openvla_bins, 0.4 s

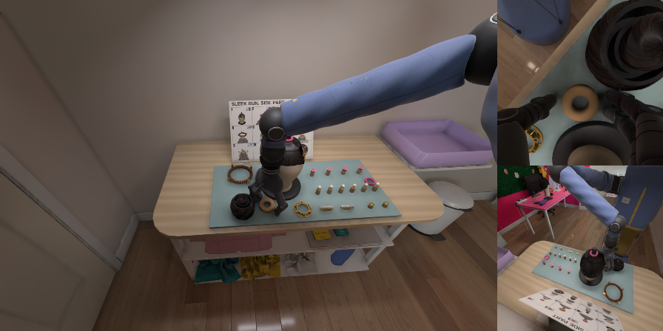R 72 151 770, 0 75 66, -69 -48 54, 80, tips 0 -52 177, 15 50 178, -15 50 178. Base. Camera 657, 0 -75 -66

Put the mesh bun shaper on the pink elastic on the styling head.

128 128 128 128 128 128 116 128 132 128 128 124 128 128 124 128 128 128 128
